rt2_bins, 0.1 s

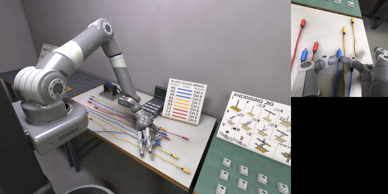R 454 -234 22, -5 -72 -69, -99 -8 15, 5, tips 0 -17 158, 30 108 170, 0 12 160, -30 110 168. Camera -100 -551 667, 70 52 -49, 61 -79 4

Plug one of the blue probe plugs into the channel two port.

0 133 135 141 131 127 115 255 128 128 128 128 126 129 128 128 128 128 125 130
